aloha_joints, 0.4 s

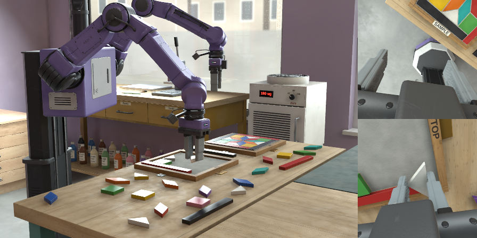R joints 134 2 -2 92 12 -48 -50, 543 -266 61, 0 0 -100, 87 -49 0, 31. L joints 154 4 -5 93 19 -72 15, 529 294 224, 0 0 -100, 0 -100 0, 94. Torso joints 766. Base. Camera 833 -1747 445, -22 96 -17, 98 22 -1
[2.687, 0.061, -0.080, 1.617, 0.325, -1.255, 0.261, 1.00, 2.338, 0.026, -0.028, 1.614, 0.217, -0.841, -0.871, 0.33, 0.766, 0.000, 0.000, 0.000]

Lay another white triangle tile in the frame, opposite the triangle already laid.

[2.688, 0.061, -0.079, 1.618, 0.325, -1.255, 0.261, 1.00, 2.244, -0.060, 0.052, 1.501, 0.220, -0.857, -0.833, 0.28, 0.766, 0.000, 0.000, 0.000]
